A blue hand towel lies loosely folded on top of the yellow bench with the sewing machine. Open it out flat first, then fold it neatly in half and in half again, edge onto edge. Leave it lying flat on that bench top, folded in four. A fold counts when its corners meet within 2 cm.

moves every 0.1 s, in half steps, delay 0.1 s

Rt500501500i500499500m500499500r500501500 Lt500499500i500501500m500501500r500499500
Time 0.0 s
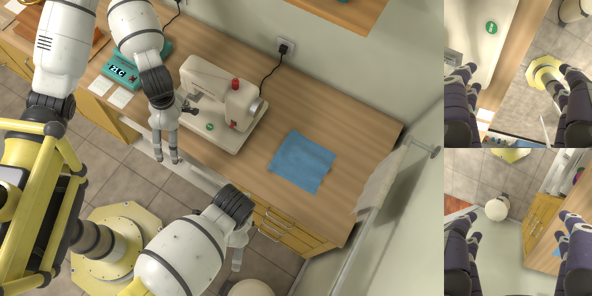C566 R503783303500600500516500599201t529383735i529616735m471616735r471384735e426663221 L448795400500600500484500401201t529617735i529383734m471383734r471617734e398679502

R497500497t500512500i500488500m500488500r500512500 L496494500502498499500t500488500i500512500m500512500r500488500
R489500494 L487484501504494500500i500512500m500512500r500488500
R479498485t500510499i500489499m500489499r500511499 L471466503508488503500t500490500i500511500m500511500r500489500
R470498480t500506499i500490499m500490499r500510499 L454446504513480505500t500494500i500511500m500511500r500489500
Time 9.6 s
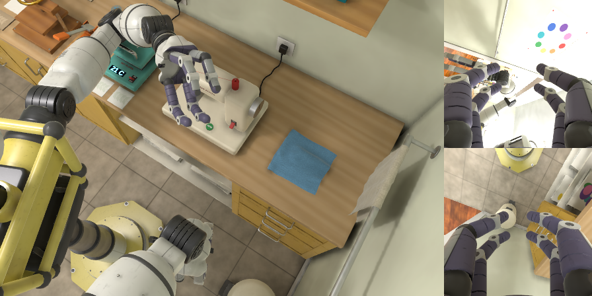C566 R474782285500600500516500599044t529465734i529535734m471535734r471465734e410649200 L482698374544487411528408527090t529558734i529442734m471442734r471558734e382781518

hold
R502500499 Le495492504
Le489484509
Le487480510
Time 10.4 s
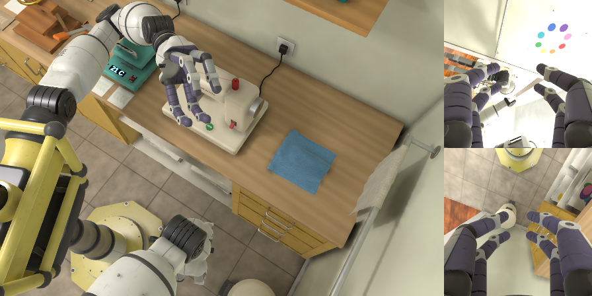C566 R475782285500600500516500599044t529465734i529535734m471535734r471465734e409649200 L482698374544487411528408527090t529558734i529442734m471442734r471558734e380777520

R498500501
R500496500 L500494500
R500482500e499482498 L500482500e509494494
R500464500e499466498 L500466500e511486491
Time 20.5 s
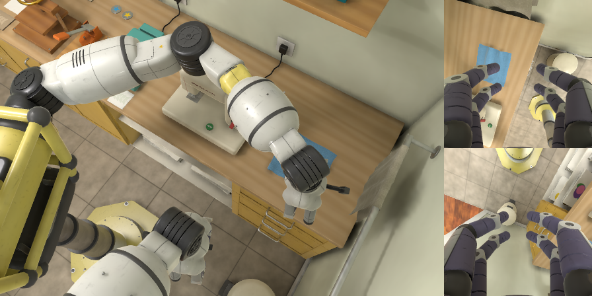C566 R475762285500600500516500599044t529465734i529535734m471535734r471465734e409629200 L564767331522597510471517406090t529558734i529442734m471442734r471558734e477694418

Le485436491
Le480422489
Le479424485
L499498498e480436482
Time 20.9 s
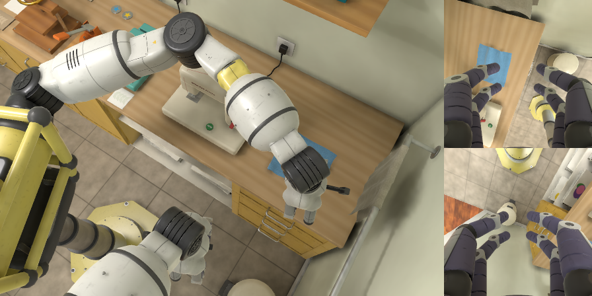C566 R475762285500600500516500599044t529465734i529535734m471535734r471465734e409629200 L564767331522597511471517406090t529558734i529442734m471442734r471558734e473681415

Le479440480
Le479442476
Le479444474
Le477442470
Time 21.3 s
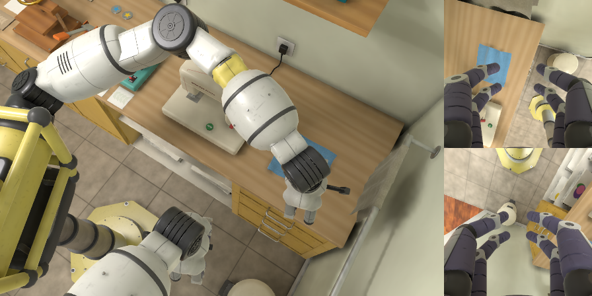C566 R475762285500600500516500599044t529465734i529535734m471535734r471465734e409629200 L564767331522597511471517406090t529558734i529442734m471442734r471558734e469669410

Le476446467
Le474448463
Le475452460
Le474454459
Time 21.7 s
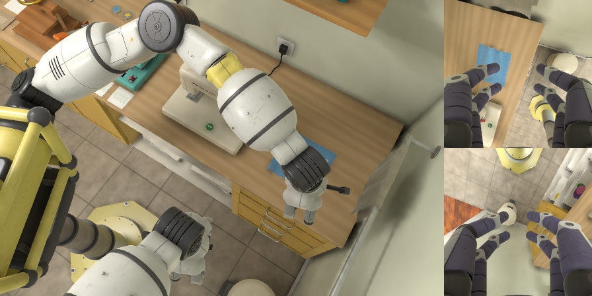C566 R475762285500600500516500599044t529465734i529535734m471535734r471465734e409629200 L564767331522597510471516406090t529558734i529442734m471442734r471558734e464658403

Le475458454
Le477464460
hold
hold
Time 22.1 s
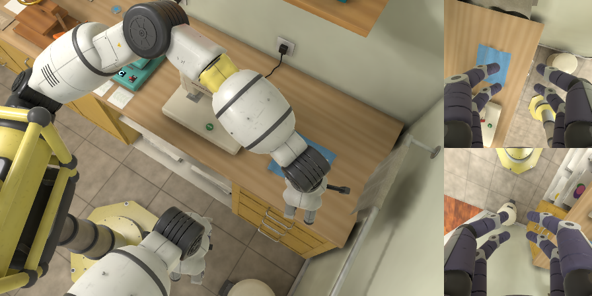C566 R475762285500600500516500599044t529465734i529535734m471535734r471465734e409629200 L564767331522597510471516406090t529558734i529442734m471442734r471558734e459651396

hold
hold
hold
L504506505501498497500
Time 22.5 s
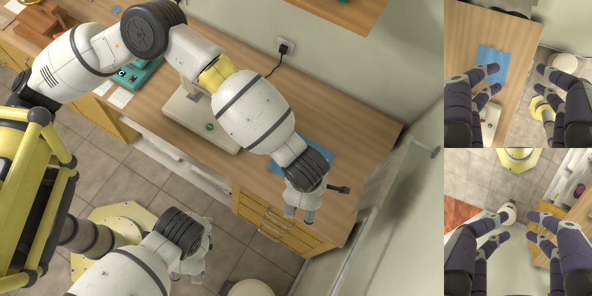C566 R475762285500600500516500599044t529465734i529535734m471535734r471465734e409629200 L564767331522597510471516406090t529558734i529442734m471442734r471558734e459651395

L509516511500496494500e505506513
L518534523500492489500e513518531
L529550534500488483500e519530546
L536564539500486478500e525542555
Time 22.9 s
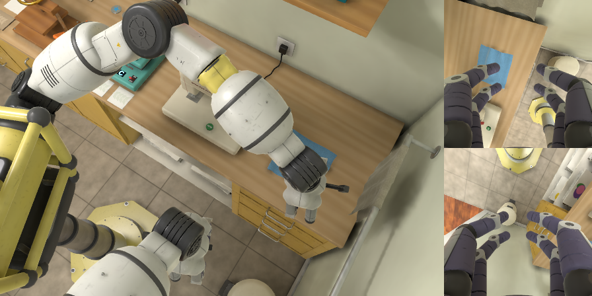C566 R474762285500600500516500599044t529465734i529535734m471535734r471465734e409629200 L567771334527596512476518405090t529558734i529442734m471442734r471558734e462655400

L540572544500484474500e527552560
L540574546499484472500e529560560
L540576546499484472500e531570559
L542576545499484472500e532582558
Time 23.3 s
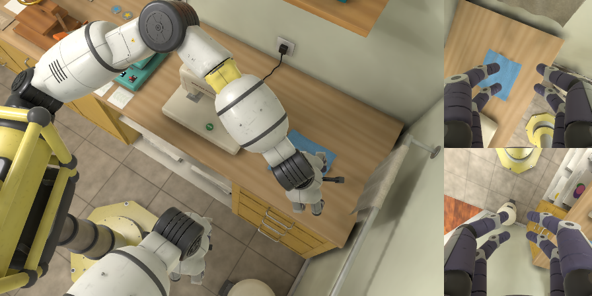C566 R475762285500600500516500599044t529465734i529535734m471535734r471465734e409629200 L576786344541590516492522403090t529558734i529442734m471442734r471558734e468667411

L542576545499484472500e532592556
L539570542499486472500e527592550
L532558537499488477500e522586543
L523542525500492483500e515566531
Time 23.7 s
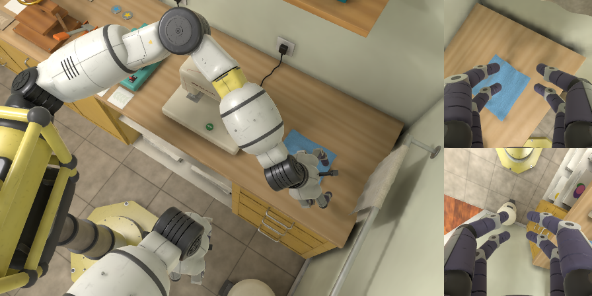C566 R475762285500600500516500599044t529465734i529535734m471535734r471465734e409629200 L585800353554581522507522403090t529558734i529442734m471442734r471558734e474686421

L515524515499494487500e508542520
L507512506
hold
hold
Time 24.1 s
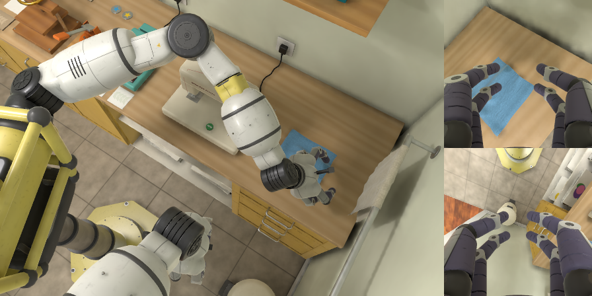C566 R475762285500600500516500599044t529465734i529535734m471535734r471465734e409629200 L588805356559577524512520403090t529558734i529442734m471442734r471558734e475692424

hold
L502504504
L504516509
L506526515
